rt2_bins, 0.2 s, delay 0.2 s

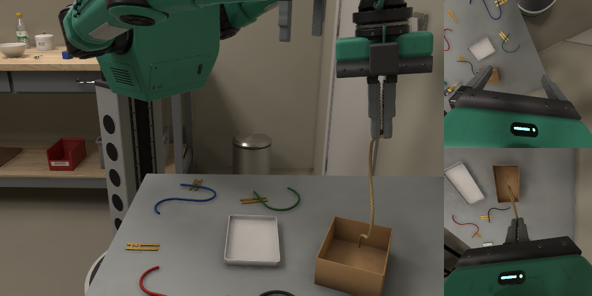R 832 -286 264, 13 -1 -99, 90 43 11, 3. L 574 -74 355, 0 0 -100, 0 100 0, 110. Camera 1025 -825 444, -62 70 -36, 75 66 -1

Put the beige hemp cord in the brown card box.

0 122 128 95 127 133 128 255 128 128 128 128 128 128 0
